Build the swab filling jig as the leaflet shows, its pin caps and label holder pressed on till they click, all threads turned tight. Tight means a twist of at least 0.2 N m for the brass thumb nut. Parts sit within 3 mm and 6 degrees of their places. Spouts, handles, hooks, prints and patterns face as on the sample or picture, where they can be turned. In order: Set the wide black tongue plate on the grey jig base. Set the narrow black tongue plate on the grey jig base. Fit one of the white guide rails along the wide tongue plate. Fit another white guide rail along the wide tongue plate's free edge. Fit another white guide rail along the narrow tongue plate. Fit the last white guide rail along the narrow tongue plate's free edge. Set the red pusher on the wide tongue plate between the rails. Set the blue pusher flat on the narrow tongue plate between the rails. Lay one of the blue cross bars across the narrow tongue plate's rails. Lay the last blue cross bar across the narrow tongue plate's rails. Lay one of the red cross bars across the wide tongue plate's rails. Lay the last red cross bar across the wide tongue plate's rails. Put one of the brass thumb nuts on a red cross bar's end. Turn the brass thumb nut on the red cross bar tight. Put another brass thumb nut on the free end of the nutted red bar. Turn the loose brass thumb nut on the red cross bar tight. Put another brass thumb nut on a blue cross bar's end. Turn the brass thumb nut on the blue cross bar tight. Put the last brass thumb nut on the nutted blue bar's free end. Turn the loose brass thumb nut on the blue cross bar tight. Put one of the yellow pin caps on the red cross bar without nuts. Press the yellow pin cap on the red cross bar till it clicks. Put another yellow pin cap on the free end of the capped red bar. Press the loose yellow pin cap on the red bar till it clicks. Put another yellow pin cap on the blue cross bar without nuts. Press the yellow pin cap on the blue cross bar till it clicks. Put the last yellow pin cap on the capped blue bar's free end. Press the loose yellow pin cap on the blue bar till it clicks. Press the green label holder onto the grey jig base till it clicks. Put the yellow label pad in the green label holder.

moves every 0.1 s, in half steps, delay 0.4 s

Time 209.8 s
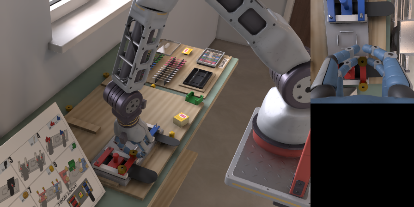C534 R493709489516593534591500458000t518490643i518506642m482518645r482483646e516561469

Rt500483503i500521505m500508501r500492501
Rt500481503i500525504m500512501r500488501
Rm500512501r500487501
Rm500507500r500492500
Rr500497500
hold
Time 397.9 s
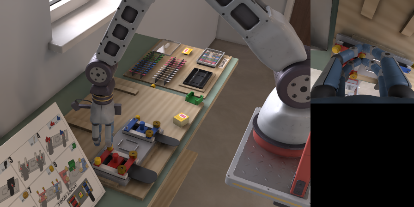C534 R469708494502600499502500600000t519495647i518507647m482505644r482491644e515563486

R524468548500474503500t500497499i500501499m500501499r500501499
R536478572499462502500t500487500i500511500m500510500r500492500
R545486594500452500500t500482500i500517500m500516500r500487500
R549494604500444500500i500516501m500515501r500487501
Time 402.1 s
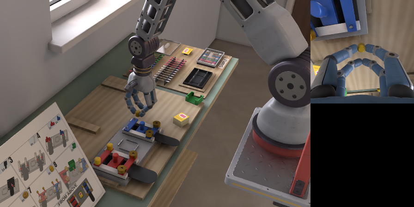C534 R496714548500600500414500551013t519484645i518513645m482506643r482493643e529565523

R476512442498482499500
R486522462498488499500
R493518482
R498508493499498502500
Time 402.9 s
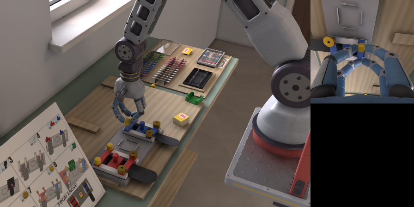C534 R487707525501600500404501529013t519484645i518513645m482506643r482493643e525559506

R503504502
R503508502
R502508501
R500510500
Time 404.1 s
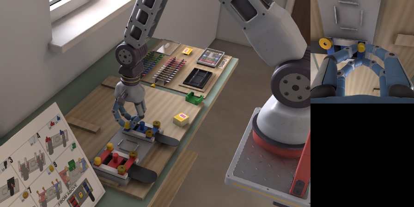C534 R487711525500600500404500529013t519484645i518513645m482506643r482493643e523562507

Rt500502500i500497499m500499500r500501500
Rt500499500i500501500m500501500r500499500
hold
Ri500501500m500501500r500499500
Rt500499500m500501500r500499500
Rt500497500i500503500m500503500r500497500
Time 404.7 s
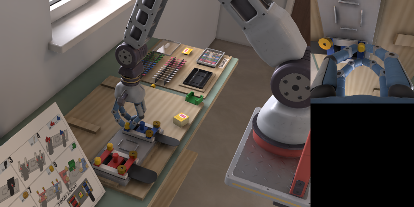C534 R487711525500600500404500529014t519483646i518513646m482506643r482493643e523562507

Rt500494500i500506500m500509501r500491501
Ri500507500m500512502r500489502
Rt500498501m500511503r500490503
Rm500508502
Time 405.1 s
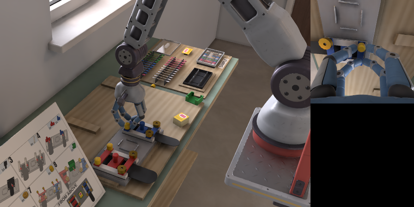C534 R487711525500600500404500529017t519482646i518515646m482507643r482491643e523562507

Ri500501501r500496502
hold
hold
R500492500m500501501
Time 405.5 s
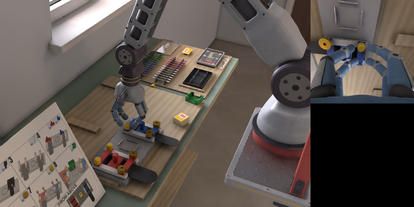C534 R487711525500600500404500529029t519477646i518521646m482518645r482481645e523562507

R500486500
R500478497
R498476493t500502500i500497500m500498500r500502500
R496478482t500505500i500494500m500495500r500505500
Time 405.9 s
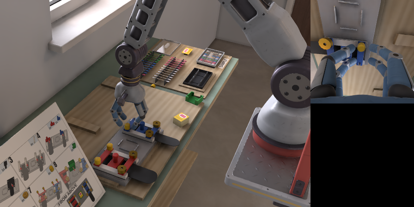C534 R487711525500600500404500529029t519477647i518523647m482522646r482478647e523562507

R493484472t500505500m500495500r500505500
R491494466t500505500i500494500m500495500r500505500
R491500468t500505500i500494500m500494500r500505500
R494506475t500505500i500494500m500494500r500505500
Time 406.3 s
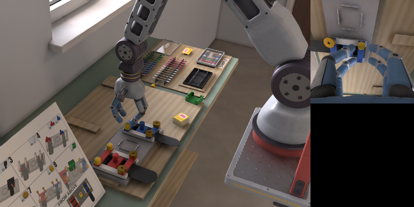C534 R487706524500600500404500529027t519478647i518521647m482522647r482478647e525559506

R496506485t500505500i500494500m500494500r500505500
R498506493t500505500i500494500m500494500r500506500
Rt500505500i500494500m500494500r500506500
Rt500505500i500494500m500494500r500506500
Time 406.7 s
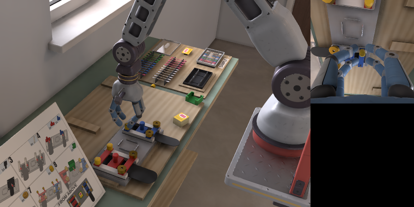C534 R485705517500600500404500529013t519485647i518514647m482516647r482485647e525557502

Rt500505500m500494500r500506500
Rt500504498i500493497m500494497r500506497
R500504500t500508496i500487494m500488494r500512494
R500508500t500505498i500492497m500493497r500507497
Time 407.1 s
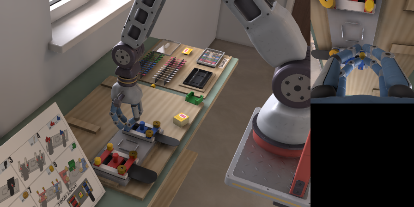C534 R485706516500600500404500529000t519491647i518507647m482509647r482491647e524558501

R500510500
R500510500
R500514500i500494497m500494498r500506498
R500518500m500495498
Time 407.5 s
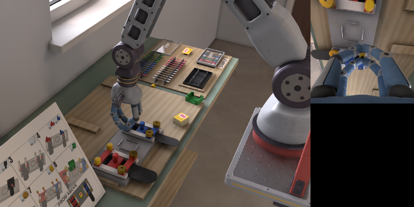C534 R485707516500600500404500529000t519493646i518505647m482506646r482494646e524558501

R500522500t500504498r500505498
R501526498
R501530498i500494497
R503532500
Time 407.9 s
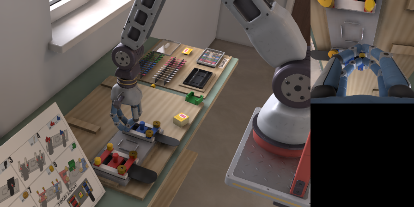C534 R485707516500600500404500529000t519493647i518506647m482506646r482494646e523559501

R503536500t500503498
R503540500i500495497m500496500r500506500
R503540500m500496500
hold
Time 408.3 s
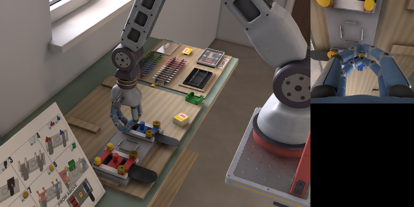C534 R485708516500600501404500529000t519494647i518506647m482505645r482493645e523559501

Ri500495498
hold
R503536500
R503518500i500495498
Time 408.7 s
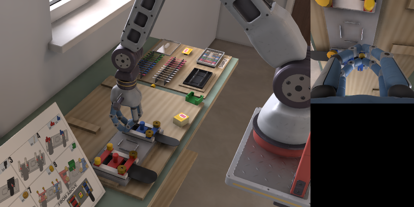C534 R485708516500600502404499529000t519493646i518506647m482506644r482492644e522560500

R503498502494502501500
R506484512493512500500t500502499
R508474526491526498500i500496498r500504499
R511474548488550496500t500497499i500501499m500500499r500499499
R516480569485572494500t500489500i500511500m500510500r500490500
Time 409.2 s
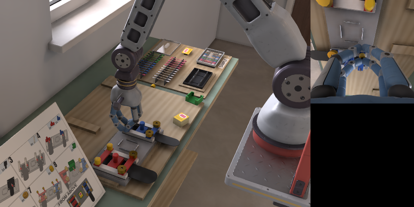C534 R485708516500600501404500529000t519493646i518506647m482506645r482494645e522559500

R520488583481586488500t500484500i500518500m500516500r500484500
R522492587481592486500i500516501m500515501r500485501
R524496591480594483500
R524498591482594481500i500503500r500496500
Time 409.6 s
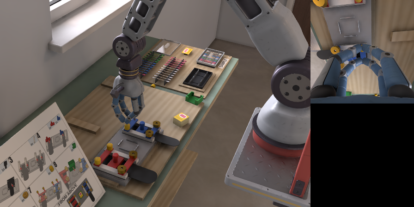C534 R487703523502600494415504552000t519491646i518507646m482507646r482493646e526557504

R523500592481592478500m500501500r500499500
R523500590480592477500t500501501
R524502591479590474500
R524504591480590473500t500501500r500501500
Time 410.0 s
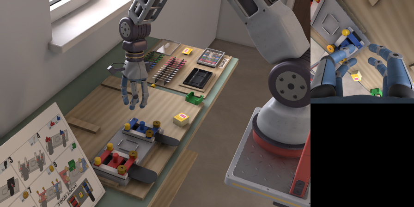C534 R492701541503598479465521591030t519477646i518523647m482522647r482478647e531561519

R523508592478590469500i500499500m500499500
R524508591477588468500
R524512591476586465500
R524512591476586462500
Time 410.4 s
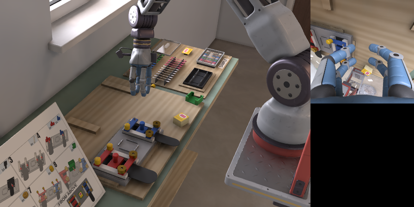C534 R497701559501593463532535588030t519477647i518523647m482523647r482477647e536569535

R523516592473586460500
R523518592471582458500
R524524588470576457500
R523530580473568460500
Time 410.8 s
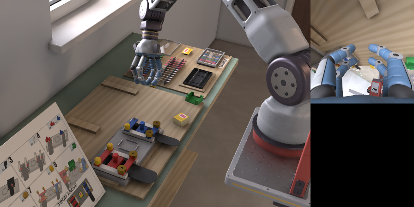C534 R502703577494586449584532545028t519478646i518522647m482522647r482478647e542581550

R517534560478552469500
R510534540486534479500
R504524518493518490500
hold
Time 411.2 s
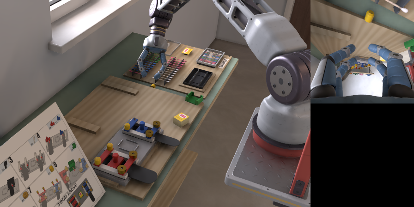C534 R507707596487577437599506487028t519478646i518522647m482522647r482478647e548601563

hold
hold
R501506498502500504500t500501500i500499500m500499500r500501500
R501512498503500510500t500502500i500496499m500496499r500504499
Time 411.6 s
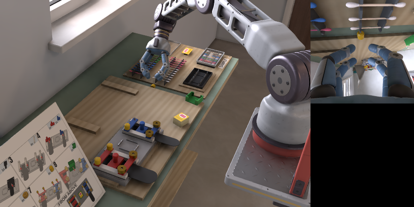C534 R509712603483573434594491466028t519478646i518522647m482522647r482478647e552618569

R504518498504500511500t500506498i500491497m500490497r500509497
R504520498504500511500t499500500i500499500m500499500r500501500
R501524498t500499501i500502501m500503501r500498501
R500526500t500499502i500502502m500503502r500498502
R500528500t500501500i500499500m500499500r500501500
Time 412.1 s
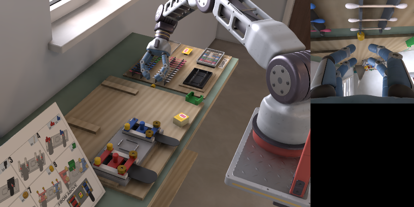C534 R509713602480573435594495466026t519478646i518521646m482521647r482479646e553617569

R501524498t500505498i500492498m500491498r500508498
R500514500t500501500i500499500m500499500r500501500
Ri500502501m500502501r500498501
Rt500499501m500504501
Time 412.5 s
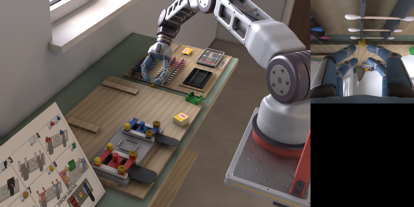C534 R509718602477573436594500465024t518479647i518519646m482519647r482481646e553618570

Rt500501500i500500501m500499500r500501500
Rt500505500i500495500m500495500r500505500
Rt500505500
Rt500501499i500497499m500499499r500502499
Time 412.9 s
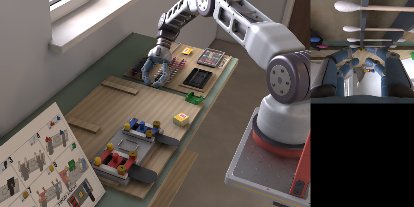C534 R509721602477573436594500465019t518481647i518517646m482516646r482483646e553621570

Rt500504498i500493497m500495498r500505498
Rt500508497i500488495m500490496r500510496
Rm500490496
Rt500508497i500488496r500507497
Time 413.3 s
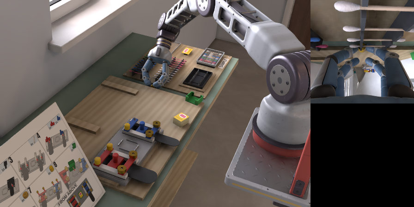C534 R509721602477573436594500465015t518484647i518516647m482514647r482486647e553621570

Rt500508497
Rm500496499
hold
R500496500
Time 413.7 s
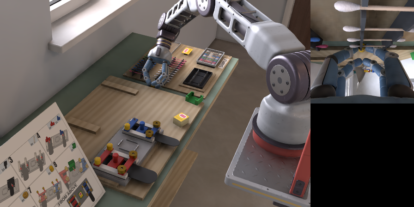C534 R509721602477573436594500465013t518485646i518514646m482507644r482493644e553621570

R500478500
R498460496502496504500
R496452482507482518500
R492456464512464534500
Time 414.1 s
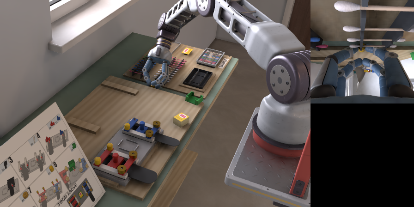C534 R509721602477573436594500465013t518485646i518514646m482506644r482493643e553621570

R487464448517446548500
R485472436520434557500t500509497i500487495m500495498r500505498
R484480431520428563500
R484484431522428564500t500510496
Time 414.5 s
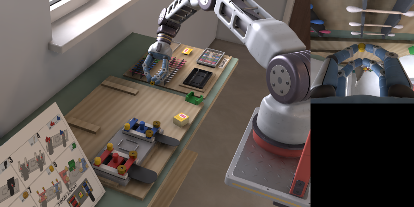C534 R509715601476573436595505470013t518485646i518514646m482506644r482493643e553613569

R483488430524428565500
R484490431524428565500
R485494434522426564500
R483496432522426564500
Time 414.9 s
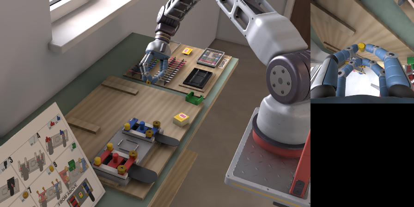C534 R506708589476573436589543515012t518485647i518514646m482506644r482493643e551600564

R484496431521428566500
R483496430521428566500
R484500431521428566500
R483502432521426566500
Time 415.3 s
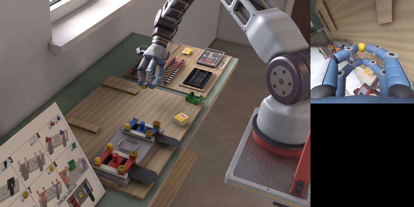C534 R502706574476572435543568560012t518485646i518514646m482506644r482493644e548591559

R483504432518426566500
R482506431518428566500
R485508434518432563500
R487512438516436559500
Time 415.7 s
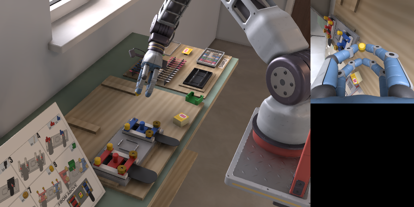C534 R498706560476571434475562575012t518485646i518514646m482506644r482493644e544585553

R487518450511448548500
R492520464508462536500
R496514482506480519500
hold
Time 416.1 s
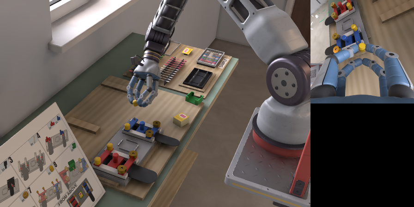C534 R495707546478569431420527553012t518485646i518514646m482506644r482493644e539583548

hold
hold
R500500500
R500502500
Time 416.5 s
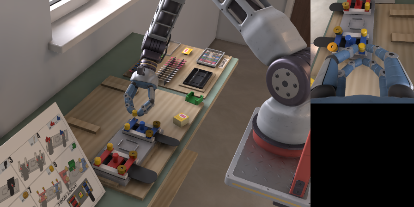C534 R493710538479568430404501529012t518485646i518514646m482506644r482493644e535584546

R503506500
R502508501
R500510500
R500510500
R500508500
R500504500
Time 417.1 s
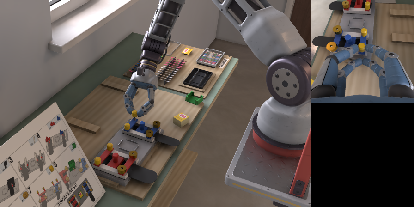C534 R493711538479568430404500529012t518485646i518514646m482506644r482493644e535584546

hold
hold
hold
Rt500505498i500493498m500497499r500503499
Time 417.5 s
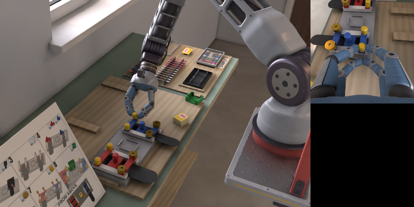C534 R493713538479568430404500529012t518485646i518514646m482506644r482493644e534586547

Rt500499500i500499500m500499500r500501500
Ri500501500m500501500r500499500
hold
Rt500500499i500501500m500501500r500499500
Rt500499500i500501500m500502500r500499500
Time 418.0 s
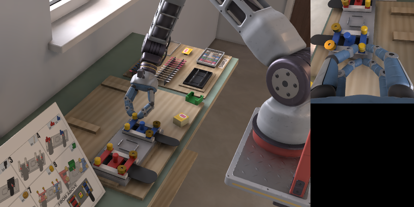C534 R493713538479568430404500529013t518485646i518514647m482506644r482493644e534586547

Rt500495500i500505499m500506500r500495500
Rt500493500i500507499m500512501r500489501
Ri500506500m500512502r500488502
Rt500498500m500509502r500490502
